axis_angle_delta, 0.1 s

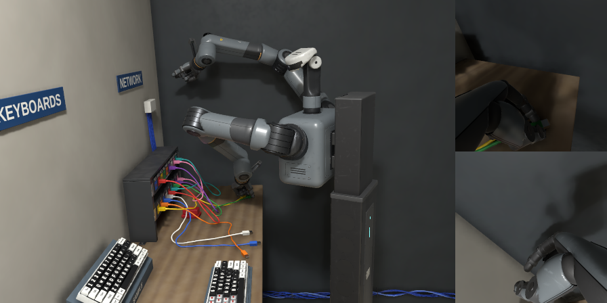R 704 -31 559, 84 35 -42, 26 -93 -27, 9, tips 26 28 124, 25 64 125, 6 44 75, -13 40 67. L 393 -99 14, -20 -44 -87, -94 33 5, 1, tips 24 -34 125, 25 -58 124, 6 -43 75, -13 -40 67. Base. Camera -502 1408 674, 54 -81 -25, -84 -54 -5

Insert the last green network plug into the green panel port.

right position: 0.1 0.0 0.0; gripper: 1.0; thumb: -0.1 0.0 0.0; middle: 0.0 0.0 0.0; ring: 0.0 0.0 0.0
left position: -0.8 0.0 0.3; rotation: 0.58 -0.75 0.32 0.1; gripper: 0.0; thumb: 0.1 -2.7 -1.0; index: -0.1 1.9 -0.8; ring: 0.0 0.0 0.0
base: 0.0 0.0 0.0
